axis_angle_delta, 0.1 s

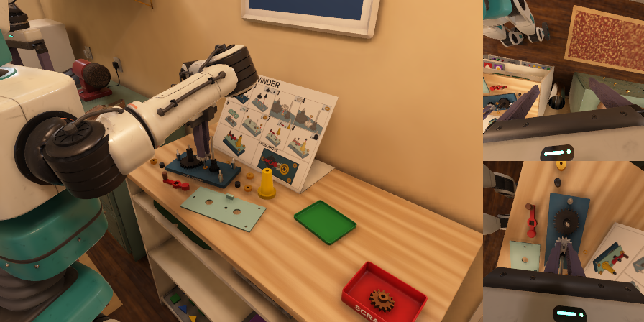R 527 -97 922, 0 0 -100, 100 -3 0, 16. L 363 369 1133, 0 0 -100, 0 100 0, 128. Base. Camera -193 -625 1454, 74 40 -54, 46 -89 -3

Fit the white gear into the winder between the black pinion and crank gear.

right position: 0.0 0.0 -0.2; rotation: 0.01 -0.01 -1.00 0.5; gripper: 0.0
